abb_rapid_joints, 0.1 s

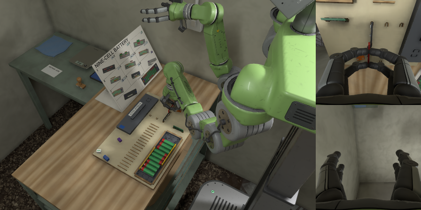R joints -4 -6 58 109 147 98 61, 612 -184 549, 98 0 -18, 0 100 0, 126, tips 18 -74 147, 18 74 147, -18 74 147, -18 -74 147. L joints -40 19 20 62 135 126 -5, 476 -122 64, 0 0 -100, 100 0 0, 0, tips 18 8 131, 18 -7 131, -18 -7 131, -18 8 131. Torso joints 814. Base. Camera 51 703 1120, 35 -57 -75, -85 -52 0
T_ROB_R: MoveAbsJ [-3.5,-5.9,58.4,109.3,146.7,97.6,61.2], vmax, fine, tool0;
T_ROB_R: g_MoveTo 126.1;
T_ROB_R: Set_thumb [18.4,-73.8,146.7];
T_ROB_R: Set_index [18.4,73.7,146.7];
T_ROB_R: Set_middle [-18.4,73.7,146.7];
T_ROB_R: Set_ring [-18.4,-73.7,146.7];
T_ROB_L: MoveAbsJ [-39.7,19.0,20.3,62.5,135.4,125.7,-4.6], vmax, fine, tool0;
T_ROB_L: g_MoveTo 0.0;
T_ROB_L: Set_thumb [18.4,7.9,130.6];
T_ROB_L: Set_index [18.4,-6.6,131.0];
T_ROB_L: Set_middle [-18.4,-7.1,130.7];
T_ROB_L: Set_ring [-18.4,7.8,131.0];
Set_torso [813.6];
Set_base [0.0,0.0,0.0];

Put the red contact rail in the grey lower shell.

T_ROB_R: MoveAbsJ [-3.6,-5.9,58.4,109.3,146.5,97.6,61.3], vmax, fine, tool0;
T_ROB_L: MoveAbsJ [-35.2,8.1,27.1,70.6,130.6,133.1,-13.9], vmax, fine, tool0;
T_ROB_L: Set_thumb [18.4,3.2,127.5];
T_ROB_L: Set_index [18.4,2.8,125.8];
T_ROB_L: Set_middle [-18.4,0.7,125.8];
T_ROB_L: Set_ring [-18.4,-0.7,125.9];
Set_base [0.1,-0.1,0.0];
